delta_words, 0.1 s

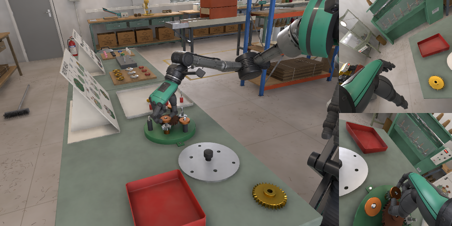R -37 400 720, 0 100 0, -74 0 -67, 19, tips 17 23 107, 17 70 108, 6 44 63, -10 41 57, -22 41 52. L 279 205 339, 0 100 0, 77 0 63, 96, tips 15 12 123, 21 -106 124, 4 -106 125, -13 -107 122, -28 -104 102. Camera 468, -3 46 89, 100 6 0

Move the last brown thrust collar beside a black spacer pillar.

R left 9 up 25 away 5 tipaway 0 close 15t501509497i501491497m500500500r500500500l500501499 L right 0
